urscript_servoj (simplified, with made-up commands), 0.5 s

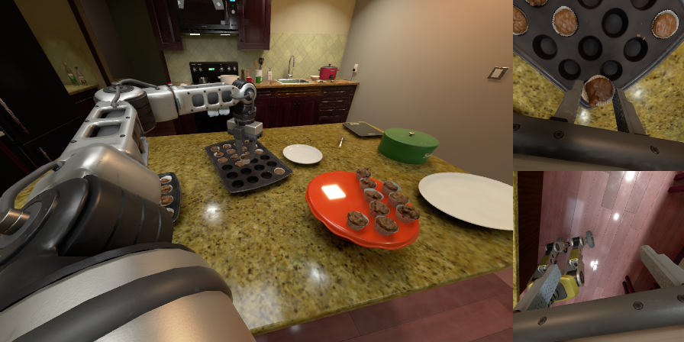R joints 10 136 15 98 141 -104 17, 299 -356 396, 0 0 -100, 0 -100 0, 110. L joints 119 76 -119 84 -84 90 25, 419 501 129, 0 1 -100, 33 -94 -1, 42. Torso joints 464. Base. Head 49 36. Camera 97 67 439, 53 62 -58, 76 -65 0
right: servoj([0.1689, 2.3705, 0.2704, 1.7150, 2.4526, -1.8137, 0.3028])
right: rq_move(0)
left: servoj([2.0803, 1.3348, -2.0855, 1.4636, -1.4651, 1.5650, 0.4327])
left: rq_move(159)
set_torso([0.464])
set_base([0.000, 0.000, 0.0000])
set_head([0.8608, 0.6196])

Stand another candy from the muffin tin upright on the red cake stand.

right: servoj([0.1693, 2.3686, 0.2690, 1.7186, 2.4511, -1.8106, 0.3039])
left: servoj([2.0634, 1.1596, -1.9850, 1.6511, -1.3780, 1.6015, 0.9092])
left: rq_move(165)
set_torso([0.465])
